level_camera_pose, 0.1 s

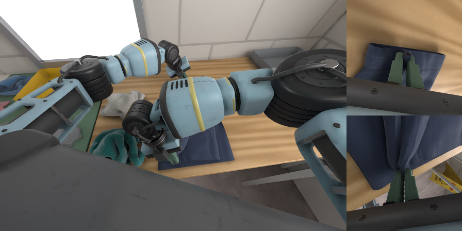R 3 419 104, 39 89 -25, 92 -38 11, 4. L 64 418 553, 42 85 31, 88 -47 11, 8. Base. Head 15 55. Camera 1252, 0 82 57, 100 0 0
R501605276539589475592462511004 L516604388542585531588453511008 B500500500 E500500

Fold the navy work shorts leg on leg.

R502603276539589474592463512006 L516603388542585532588453511005 E499500
